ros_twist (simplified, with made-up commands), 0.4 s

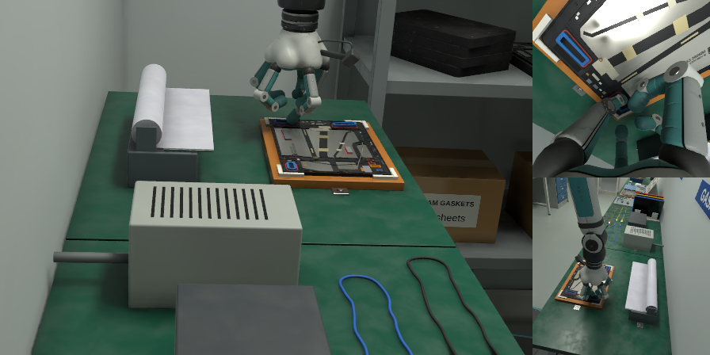R 522 79 35, 0 0 -100, 99 15 0, 22, tips 0 2 145, 26 -8 108, 16 22 108, -15 22 108, -26 -8 108. Base. Camera 503 1506 488, 4 -93 -37, -100 -6 6

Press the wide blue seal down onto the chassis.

twist: {linear: {x: 0.007, y: 0.001, z: 0.011}, angular: {x: 0.00, y: 0.00, z: 0.00}}
gripper: {position: 0.021}
thumb: {thumb_x: 0.000, thumb_y: -0.004, thumb_z: 0.002}
index: {index_x: 0.000, index_y: 0.000, index_z: 0.000}
middle: {middle_x: 0.000, middle_y: 0.000, middle_z: 0.000}
ring: {ring_x: 0.000, ring_y: 0.000, ring_z: 0.000}
little: {little_x: 0.000, little_y: 0.000, little_z: 0.000}
cmd_vel: {linear: {x: 0.000, y: 0.000}, angular: {z: 0.000}}
